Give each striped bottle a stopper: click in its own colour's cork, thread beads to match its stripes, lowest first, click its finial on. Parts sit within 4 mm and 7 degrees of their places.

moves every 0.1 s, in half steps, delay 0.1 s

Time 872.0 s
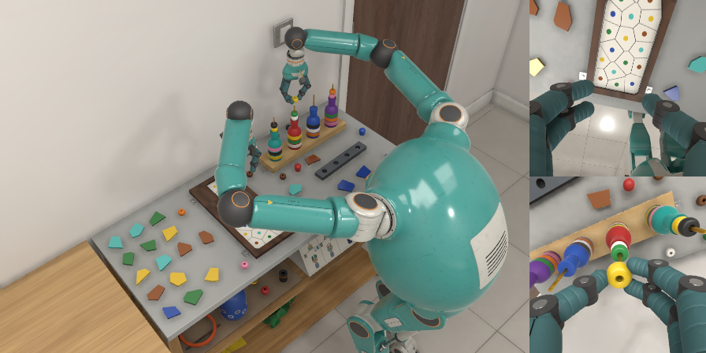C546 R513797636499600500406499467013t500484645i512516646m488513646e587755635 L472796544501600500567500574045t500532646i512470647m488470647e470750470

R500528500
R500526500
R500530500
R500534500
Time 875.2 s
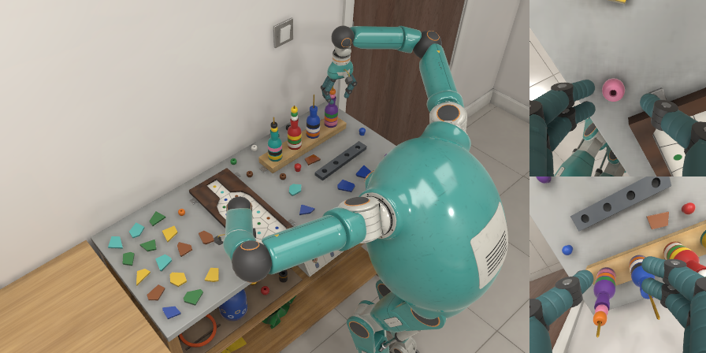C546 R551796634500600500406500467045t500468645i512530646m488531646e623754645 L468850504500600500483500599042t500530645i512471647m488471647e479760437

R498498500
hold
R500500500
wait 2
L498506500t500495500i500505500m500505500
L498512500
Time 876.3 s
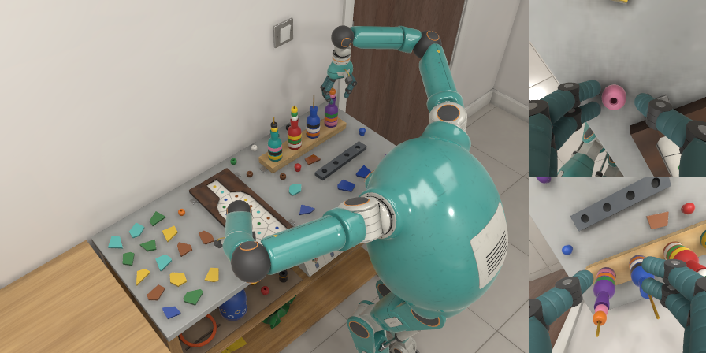C546 R551796634500600500406500466045t500468645i512530646m488531646e623754645 L468854504500600500483500599028t500523645i512478647m488478647e478761438

Lt500495500i500505500m500505500
L500502500t500496500i500505500m500505500
Lt500496500i500505500m500505500
Lt500495500i500505500m500505500
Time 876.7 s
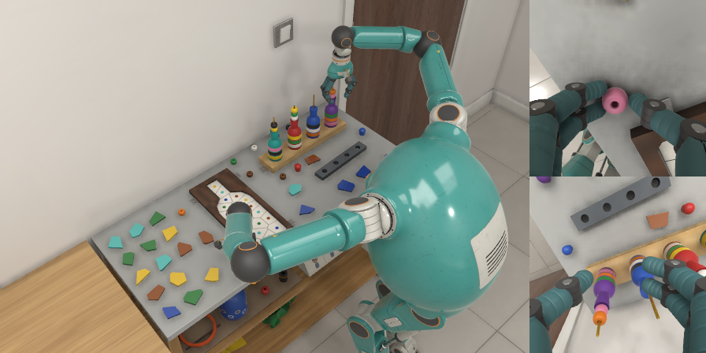C546 R551796634500600500406500467045t500468645i512530646m488531646e623754645 L468855504500600500483500599018t500518645i512483647m488483647e478762438

Lt500500501i500505500m500505500
Lt500498499i500502499m500502499
L500500500t500493497i500505498m500505498
L500494500t500488495i500508497m500508497
L500474500t500487495i500509497m500509497
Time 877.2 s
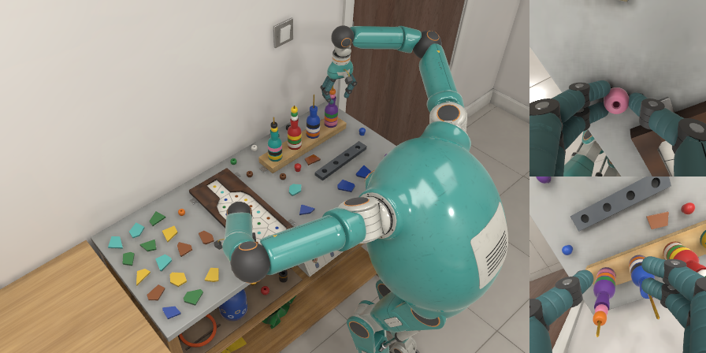C546 R551796634500600500406500467045t500468645i512530646m488531646e623754645 L468855504500600500483500599016t500518645i512485647m488484647e478762438

L498454501t500487495i500509496m500510496
L490434506i500508497m500511496
L483420510
L474412516500500498500t500490496i500506498m500510496
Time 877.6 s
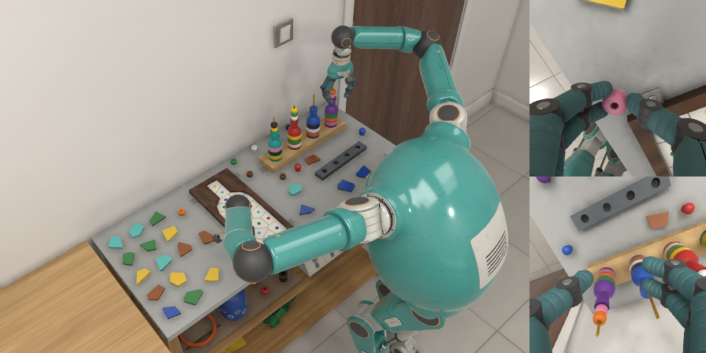C546 R551796634500600500406500466045t500468645i512530646m488531646e623754645 L467845504499600500483500599013t500516645i512487646m488484647e480758436

L466410521t500492497i500504498m500508497
L464408522
L462408524e493484521
Re502496500 L462408524i500505499
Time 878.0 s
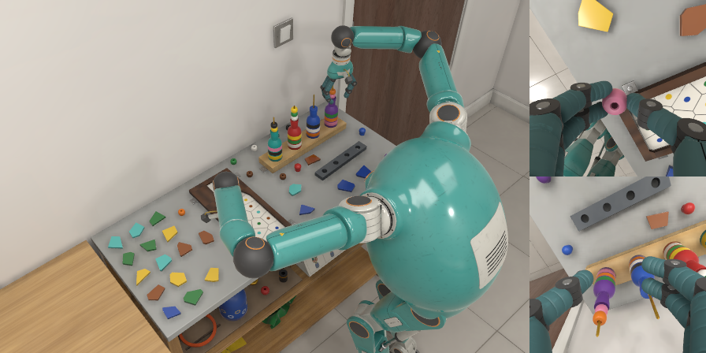C546 R551796634500600500406500467045t500468645i512530646m488531646e623754645 L460825509500600500483500599013t500516645i512487646m488484647e480755437

L462406522
L462408522
L466418521m500509497
L474432516t500491497i500506498m500510497
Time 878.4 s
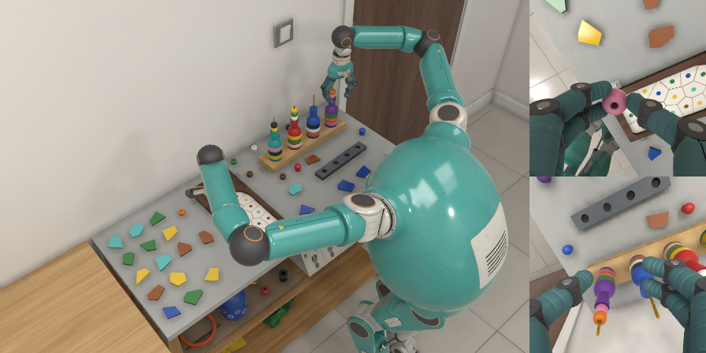C546 R551796634500600500406500467045t500468645i512530646m488531646e623753645 L451805514500600500483500599013t500516645i512487646m488484647e477752443

L481454512
L490478506
hold
hold
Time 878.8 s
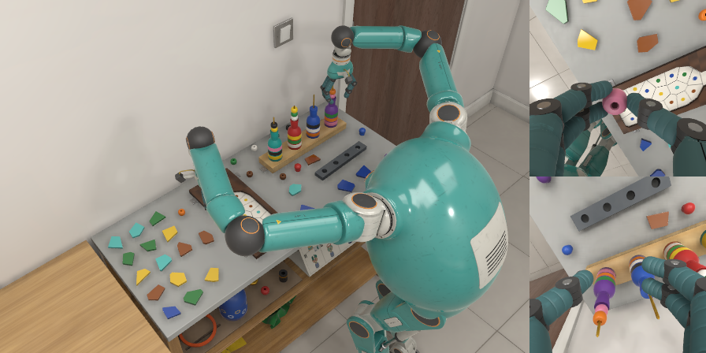C546 R551796634500600500406500466045t500468645i512530646m488531646e623753645 L447794517500600500483500599013t500516645i512487646m488484647e475750449

L500500500
hold
B500500494
B501499483
B501497470
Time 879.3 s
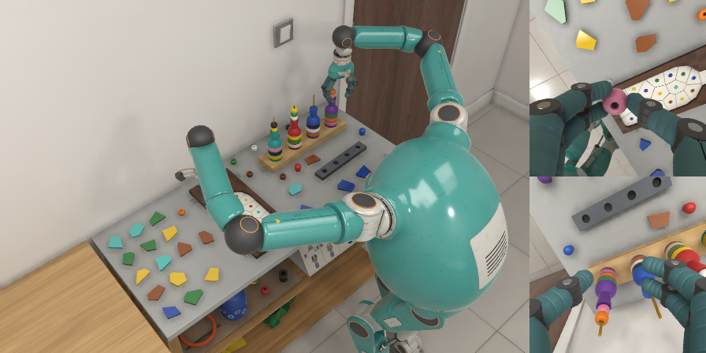C546 R554796635500600500405500469045t500468645i512530646m488531646e626753644 L447794520500600500485500599013t500516645i512487646m488484647e474750452

B501495458
B501494448
B502494440
B502493433
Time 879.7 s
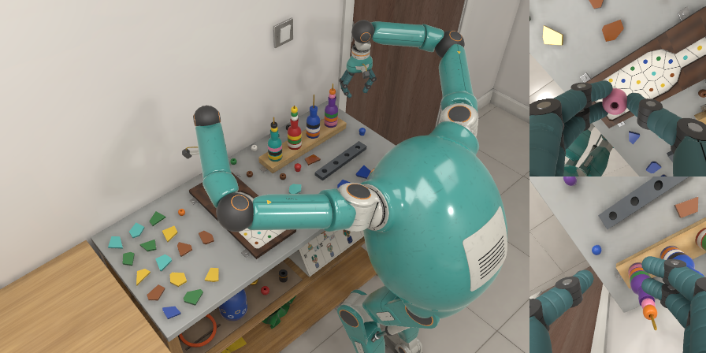C546 R575796643500600500401500484045t500468645i512530646m488531646e648753641 L452794546500600500500500600013t500516645i512487646m488484647e468750474

B502493428
B502493426
B501492425
B501492426
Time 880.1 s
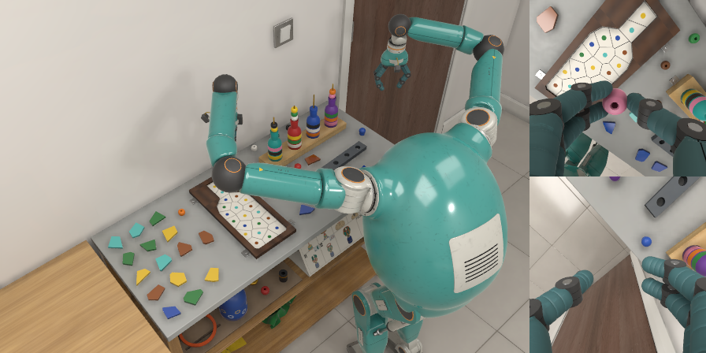C546 R607796648500600500400500506045t500468645i512530646m488531646e678753630 L465794581500600500523500597013t500516645i512487646m488484647e465750507

B502493429
B502493435
B502494442
B501495451
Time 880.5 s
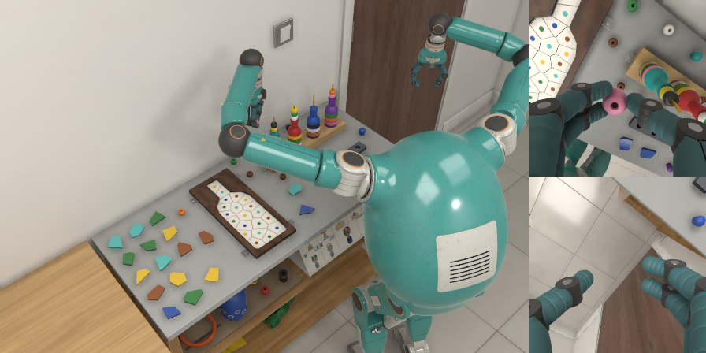C546 R637796647500600500403500526045t500468645i512530646m488531646e702753614 L484794610500600500542500591013t500516645i512487646m488484647e469750538

B501496462
B501497474
B500499485
hold
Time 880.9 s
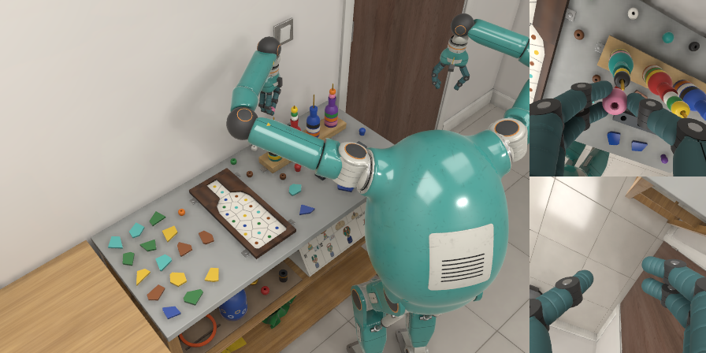C546 R649796644500600500406500534045t500468645i512530646m488531646e711753607 L494794621500600500550500587013t500516645i512487646m488484647e472750549

hold
hold
hold
hold
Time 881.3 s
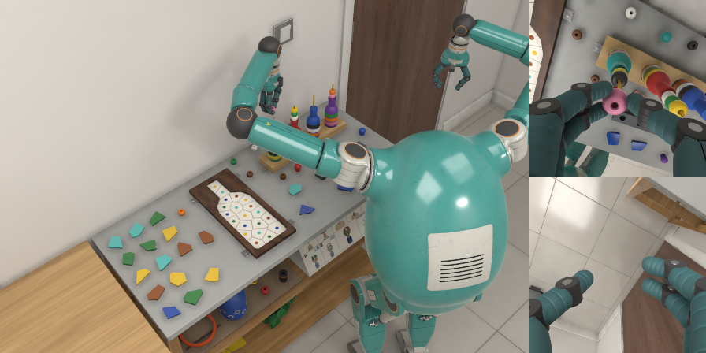C546 R649796644500600500406500535045t500468645i512530646m488531646e712753606 L494794621500600500550500587013t500516645i512487646m488484647e472750550

L504514501
L507528504
L507532504
L504528501
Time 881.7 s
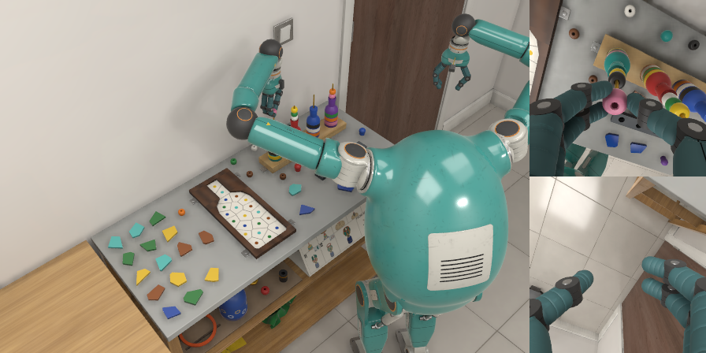C546 R649796644500600500406500535045t500468645i512530646m488531646e712753606 L495798621500600500550500587013t500516645i512487646m488484647e472751550

L500526500
L498528500
L500532500
L500532500i500504498m500511495
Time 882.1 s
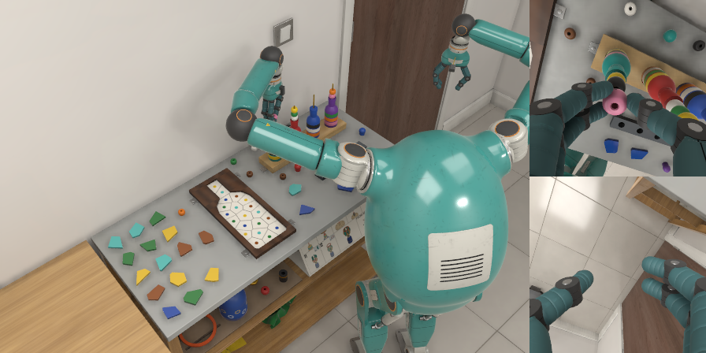C546 R649796644500600500406500535045t500468645i512530646m488531646e712753606 L495804621500600500550500587013t500516645i512487646m488484647e472752550

L500522500
hold
Lt500490496m500510496
hold
Lt500492497i500503499m500508497
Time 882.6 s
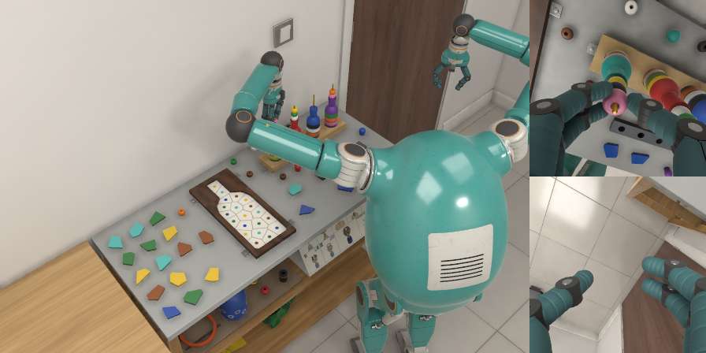C546 R649796644500600500406500535045t500468645i512530646m488531646e712753606 L495808621500600500550500587013t500516645i512487646m488484646e471754550

Lt500497499i500501500m500503499
Lt500501500i500499500m500499500
Lt500502500i500498500m500498500
L500498500t500503500i500497500m500497500
L500478500t500504500i500495500m500496500
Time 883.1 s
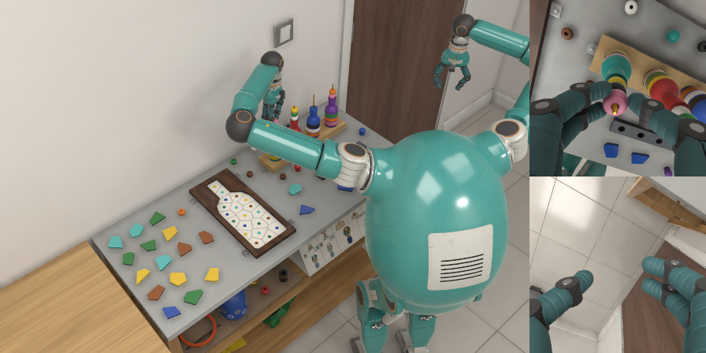C546 R650796644500600500406500535045t500468645i512530646m488531646e712753606 L495808621500600500550500587017t500518645i512486646m488482646e471754550

L497454497500498500500t500512500i500486500m500488500
L483436486500494500500m500490500
L465432473500488500500
L444462458500478500500
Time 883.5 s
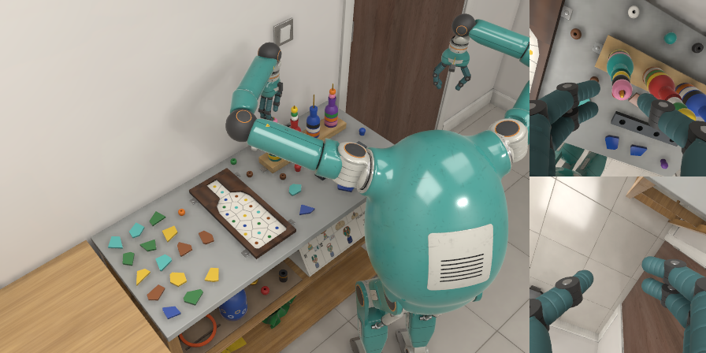C546 R650796644500600500406500535045t500468645i512530646m488531646e712753606 L493797619500600500547500588038t500529645i512474646m488473646e472752549

L428500446500472500500
L423528443500472500500
L423540443500472500500
L424544446500474500500
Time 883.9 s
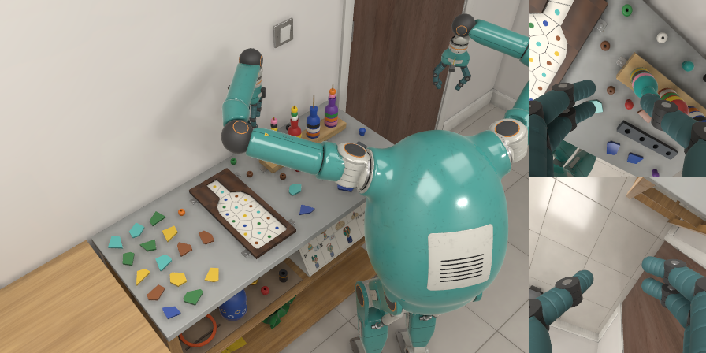C546 R649796644500600500406500535045t500468645i512530646m488531646e712753606 L477798608500600500528500596042t500530645i512472646m488471646e469750535

L426544446500474500500
L426542446500472500500
L426544446500472500500
L426544446500472500500
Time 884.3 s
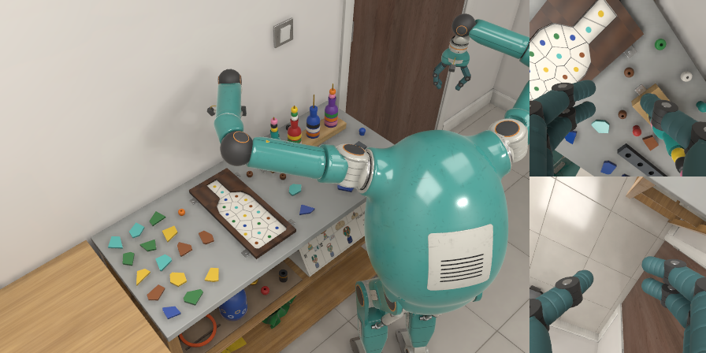C546 R650796644500600500406500535045t500468645i512530646m488531646e712753606 L460807596500600500508500600042t500530645i512472646m488471646e469749522

L426542446500474500500e504500466
L426542446500474502500
L426544446500472502500
L424544446500472500500
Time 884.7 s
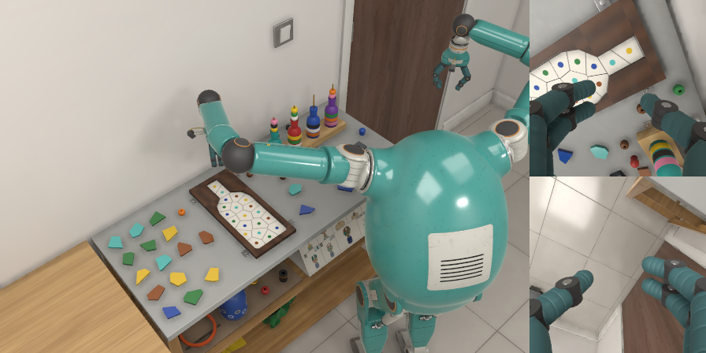C546 R650796644500600500406500535045t500468645i512530646m488531646e712753606 L442818582500600500484500599042t500530645i512472646m488471646e471748513

L424542446500472500500
L426544446500474500500
L428544448500474500500
L428546448500474502500
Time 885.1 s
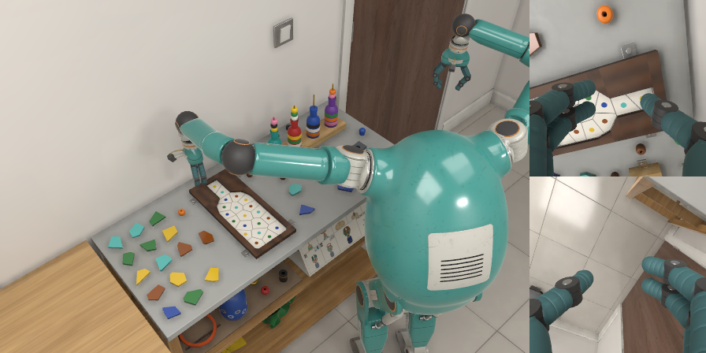C546 R650796644500600500406500535045t500468645i512530646m488531646e712753606 L427827571501600500466500594042t500530645i512472646m488471646e471748513

L432552449500474502500
L447566461500480500500
L466578478500488500500
L484568490500494502500
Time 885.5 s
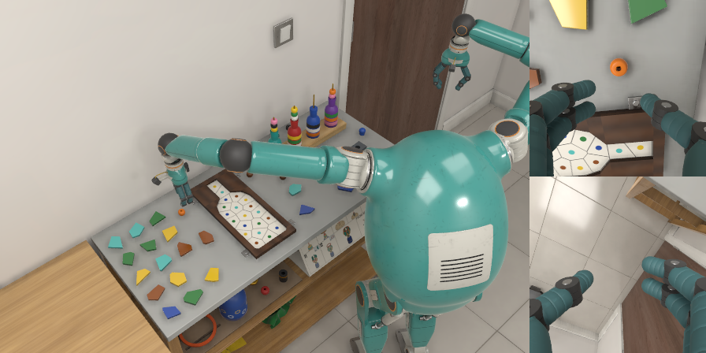C546 R649796644500600500406500535045t500468645i512530646m488531646e712753606 L414840561501600500451500587042t500530645i512472646m488471646e469751518

L495548497
L500524500
hold
hold
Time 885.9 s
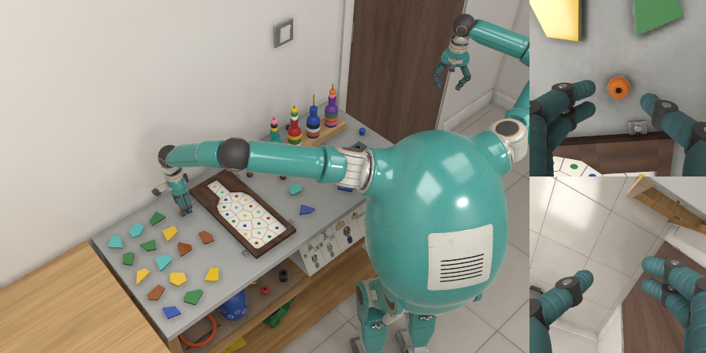C546 R650796644500600500406500535045t500468645i512530646m488531646e712753606 L413849560500600500449500586042t500530645i512472646m488471646e468755523

L500500500
Lt500496500i500503500m500504500
L498506501t500495500i500504500m500505500
L495514503
L493518503t500495500i500504501m500505500
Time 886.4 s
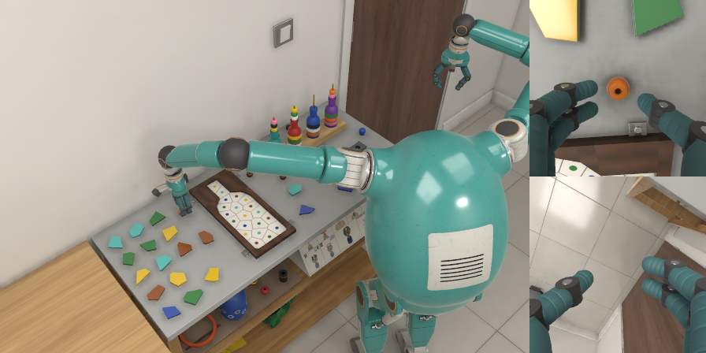C546 R650796644500600500406500535045t500468645i512530646m488531646e712753606 L413850561500600500450500586035t500527645i512474646m488474646e467755523

L494518501t500495500i500504500m500504500
L498518501t500495500i500504500m500505500
L500516500502500500500t500495500i500505500m500504500
L500510500t500495500i500504500m500504500
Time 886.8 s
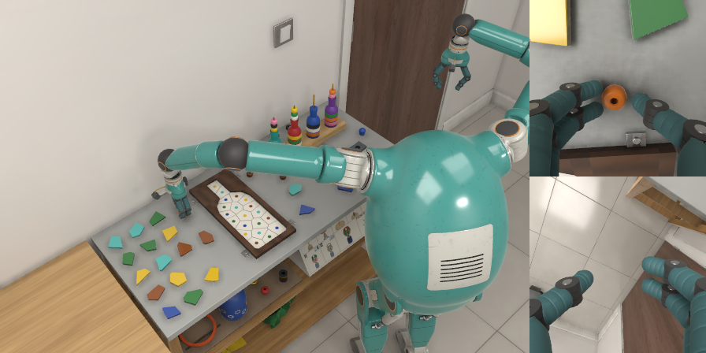C546 R649796644500600500406500535045t500468645i512530646m488531646e712753606 L412854561500600500450500586025t500521645i512478646m488479646e467758526

Lt500495500i500504500m500504500
Lt500495500i500505500m500504500
Lt500495500m500505500
Lt500501500i500499500m500505500
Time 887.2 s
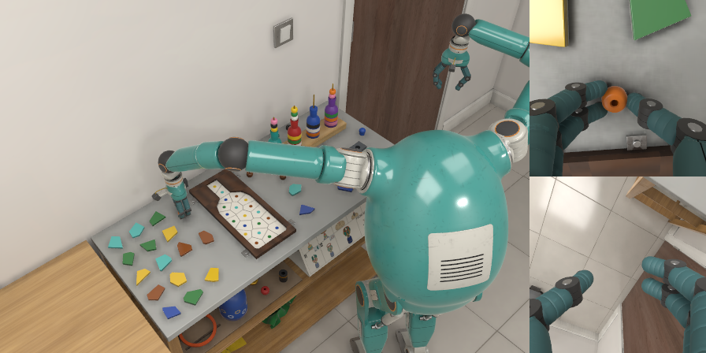C546 R650796644500600500406500535045t500468645i512530646m488531646e712753606 L412855561500600500450499586015t500516646i512483647m488484647e467758526

Lt500497499i500502499m500502499
L500498500t500492497i500506498m500504498
L500492500t500489496i500507498m500505498
L500472500t500491496
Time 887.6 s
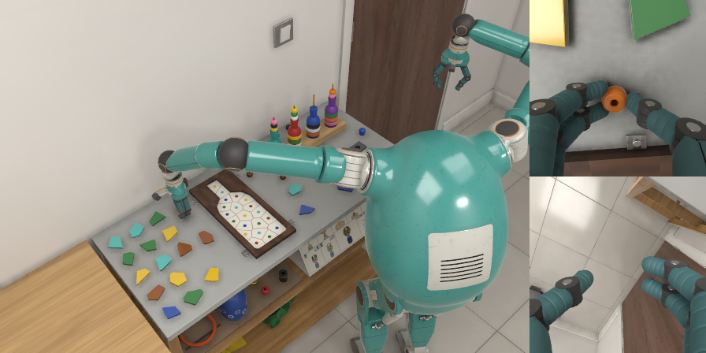C546 R649796644500600500406500535045t500468645i512530646m488531646e712753606 L412854561500600500450499586014t500515645i512483646m488485646e467758526

L500448500t500491497i500507498m500506498
L502422500i500508498m500507498
L507406504t500492497
L515398508498496500500t500491496i500509497e509478459
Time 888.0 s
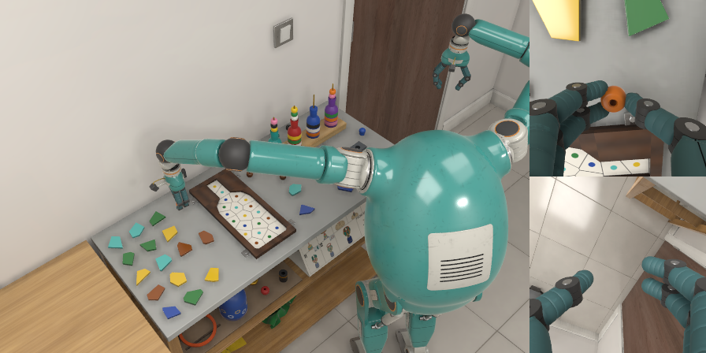C546 R649796644500600500406500535045t500468645i512530646m488531646e712753606 L412841561499600501450499586013t500514645i512483647m488485646e468754521

L522398513498494500500t500490496m500508497
L533404524500494498500t500489495i500510496m500509496
L542412530500492498500i500511496
L555422539500488500500t500488495m500509497
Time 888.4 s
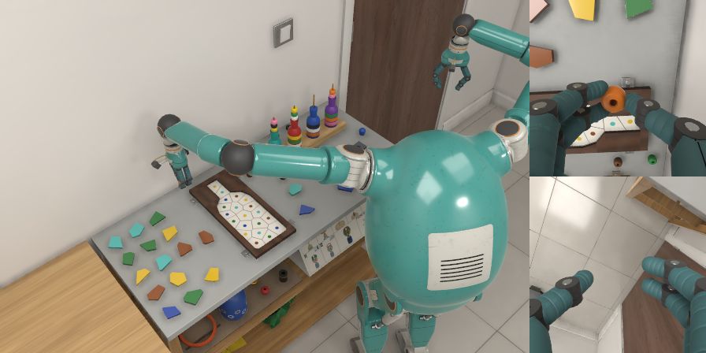C546 R649796644500600500406500535045t500468645i512530646m488531646e712753606 L418819566500600500446499584012t500514645i512483646m488486646e470749513

L565434548500486500500m500508497
L572448554500484498500
L577460559499484498500
L580472562498484500500
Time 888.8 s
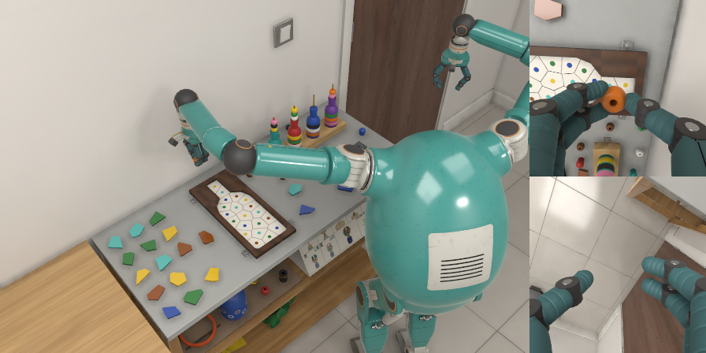C546 R650796644500600500406500535045t500468645i512530646m488531646e712753606 L435804578500600500436500577012t500514645i512484646m488486646e471747512

L582480562500482500500
L584484563500482498500
L584486563500482498500
L584488563500482500500
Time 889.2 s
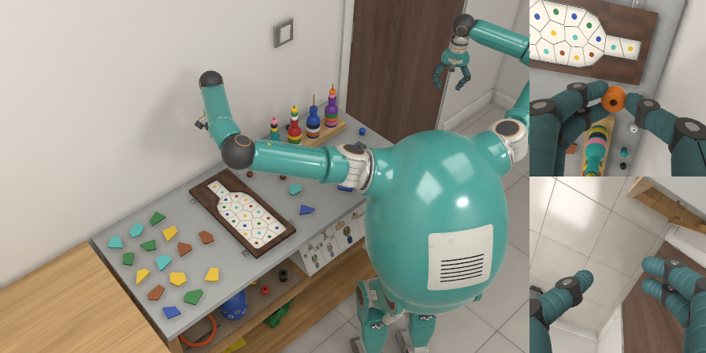C546 R650796644500600500406500535045t500468645i512530646m488531646e712753606 L453800592500600500426500568012t500514645i512484646m488486646e470748519

L584490565500482500500
L584488565500482498500
L584488563500482498500
L584488563500482500500
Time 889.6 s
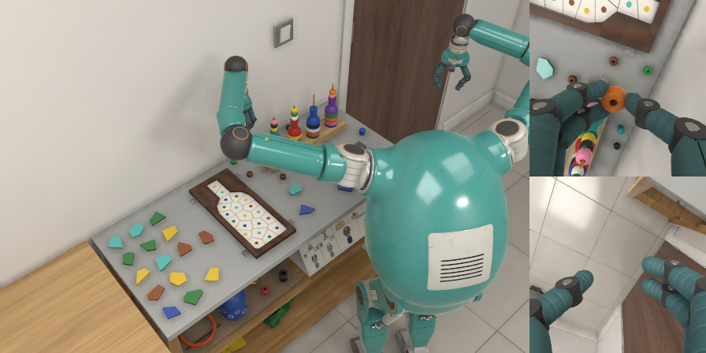C546 R649796644500600500406500535045t500468645i512530646m488531646e712753606 L470798604500600500419500558012t500514645i512484646m488486646e469750528

L584488563500482500500e510502574
L584486565500482498500e514500573
L584484565502482499500
L584488563500482500500
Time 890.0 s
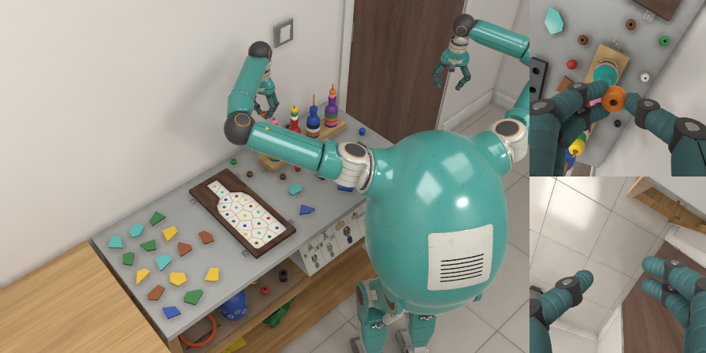C546 R650796644500600500406500535045t500468645i512530646m488531646e712753606 L488795618500600500412500547012t500514645i512484646m488486646e471751544

L584488563500482500500
L584488565500482498500
L584488563500482498500
L584488563500482500500
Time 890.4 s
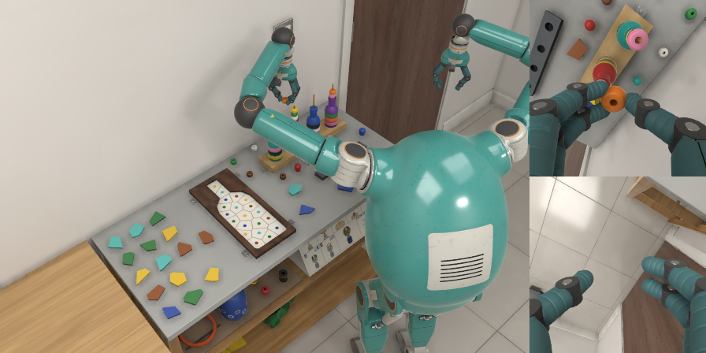C546 R649796644500600500406500535045t500468645i512530646m488531646e712753606 L510792634500600500405500532012t500514645i512484646m488486646e480752568

L584488563502482500500e556488577
L584488563502482500500e562484568
L577494557500484500500e563494564
L552512541500490500500e543504543
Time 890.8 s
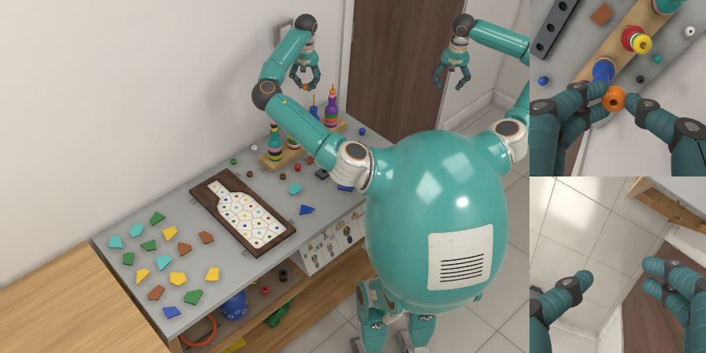C546 R649796644500600500406500535045t500468645i512530646m488531646e712753606 L526790646500600500402500521012t500514645i512484646m488486646e490750580

L526528520502494500500
L508518508
L502510500
hold
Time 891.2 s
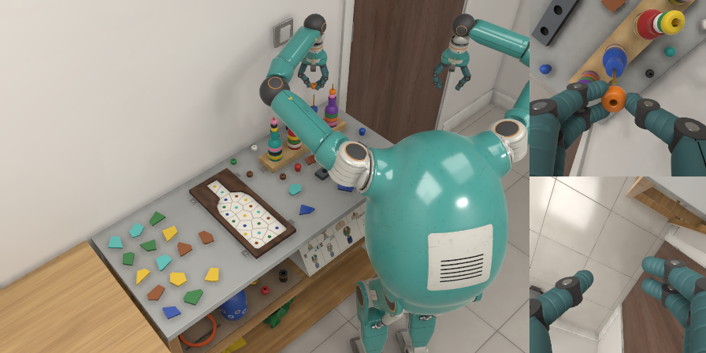C546 R649796644500600500406500535045t500468645i512530646m488531646e712754606 L531794651499600500401499517012t500514645i512484646m488486646e496751586

hold
L500514500499500498500
L500528498
L500532498
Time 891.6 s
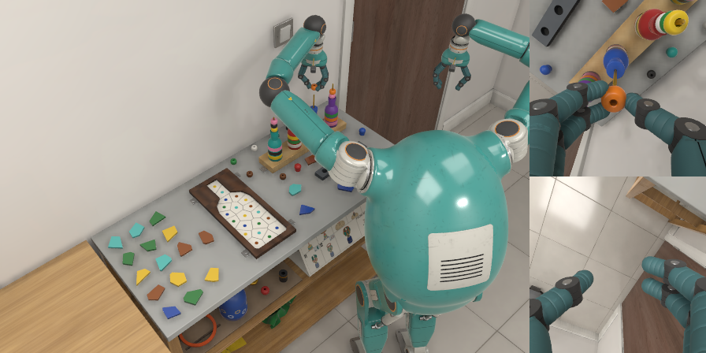C546 R650796644500600500406500535045t500468645i512530646m488531646e712754606 L532796650500600500401500517012t500514645i512484646m488486646e496752586

L500526500
L500524500
L500524500
L500530500
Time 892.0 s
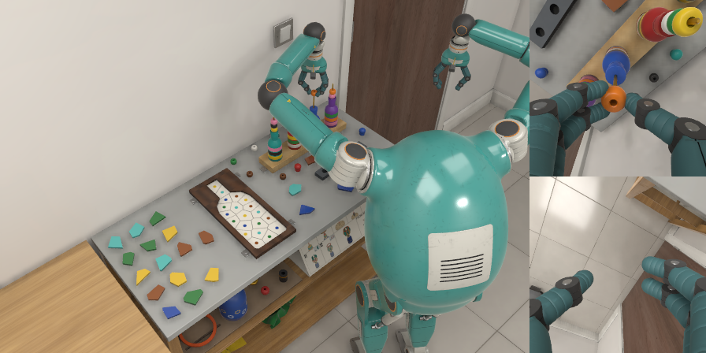C546 R650796644500600500406500535045t500468645i512530646m488531646e712754606 L532802650500600500401500517012t500514645i512484646m488486646e494755586

L500540500
L500544500
L500542500
L500538500
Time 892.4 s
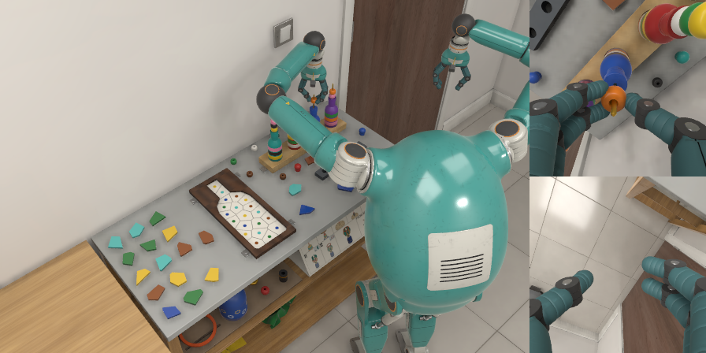C546 R649796644500600500406500535045t500468645i512530646m488531646e712754606 L532810650500600500401501517012t500514645i512484646m488486646e493758586

L500534500
L500520500
L500506500
hold
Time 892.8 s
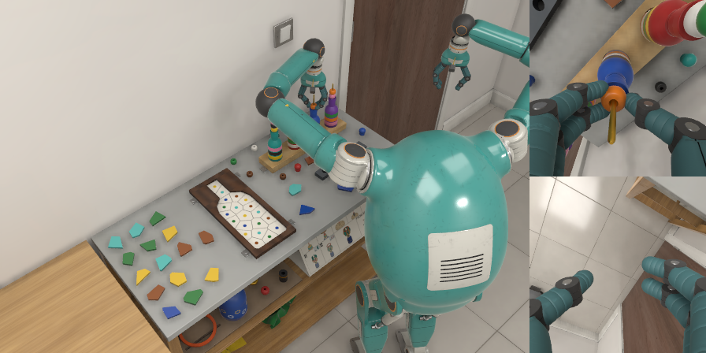C546 R649796644500600500406500535045t500468645i512530646m488531646e712754606 L532816650501600500401501517012t500514645i512484646m488486646e492761586

hold
Lt500494498i500506498m500504499
Lt500501500i500501500m500500501
Lt500501500i500498500m500498500
L500496500t500502500i500497500m500497500
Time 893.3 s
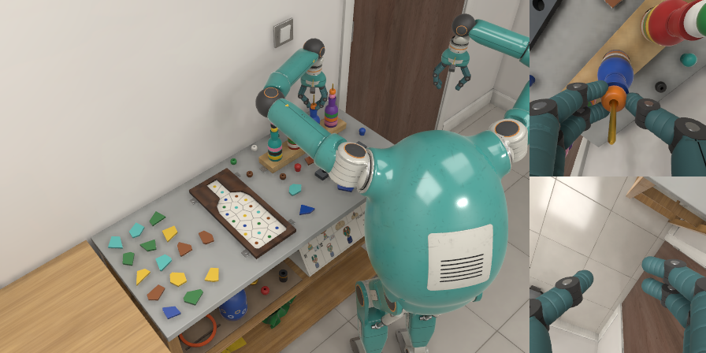C546 R649796644500600500406500535045t500468645i512530646m488531646e712754606 L532816650501600500401501517013t500515645i512483647m488485646e492761586

L500478500t500503500i500496500m500496500
L500454500t500509500i500492500m500492500
L500426500t500513500i500489500m500489500
L494410499i500492500
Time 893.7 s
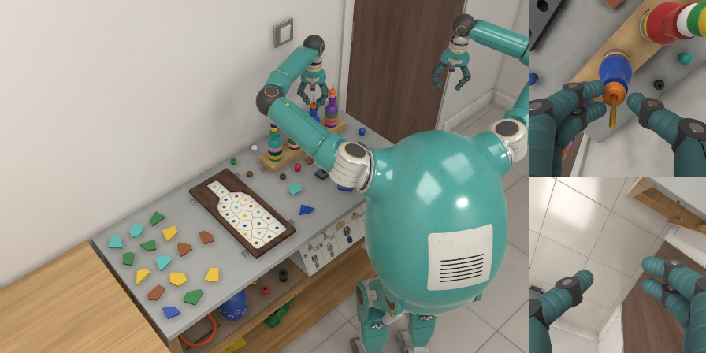C546 R649796644500600500406500535045t500468645i512530646m488531646e712754606 L531811650501600500401501517022t500519646i512479647m488481647e493759586

L473414492500492500500i500496500
L446432483502486500500
L423470478504480501500t500501500
L407506474504474501500
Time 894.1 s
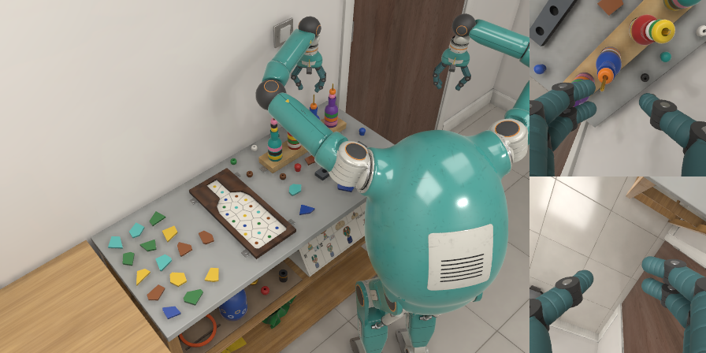C546 R650796644500600500406500535045t500468645i512530646m488531646e712754606 L523792648501600501400500510041t500529646i512471647m488472647e489752580

L403522474504474501500
L403524474506474501500
L403526474506474501500
L403526474504474501500e466502443
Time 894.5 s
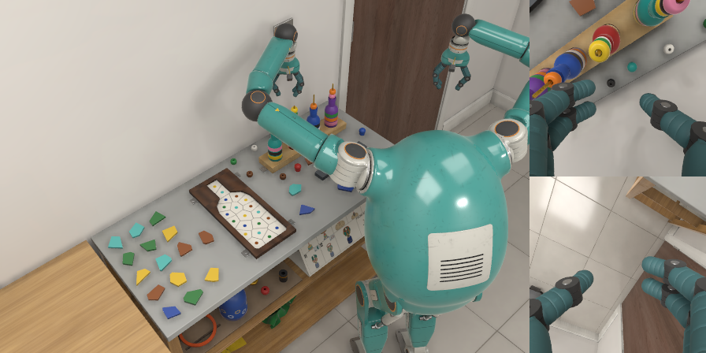C546 R649796644500600500406500535045t500468645i512530646m488531646e712754606 L505796643499600505400500492041t500530646i512471647m488471647e481753571

L407530474504474501500
L411536475506476501500
L425556479504480501500
L444576485502484500500
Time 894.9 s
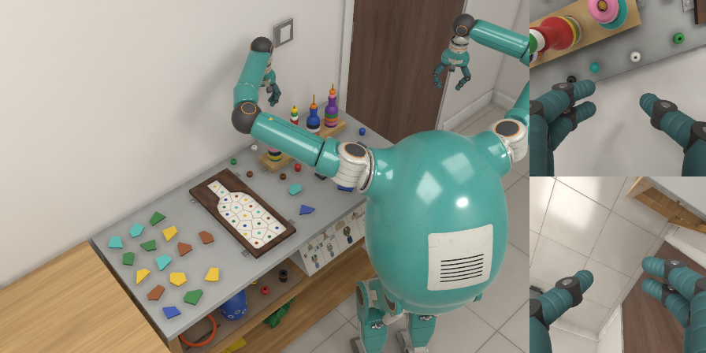C546 R650796644500600500406500535045t500468645i512530646m488531646e712753606 L484803637498600508404500473041t500530646i512471647m488471647e474755559

L471592493502492500500
L490598498
L498600500
L500596500
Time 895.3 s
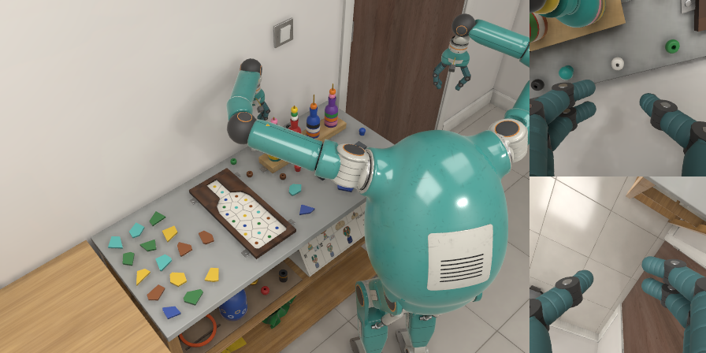C546 R649796644500600500406500535045t500468645i512530646m488531646e712753606 L476822635497600509406500466041t500530646i512471647m488471647e472760555

L502576500
L502550500
L500524500
hold
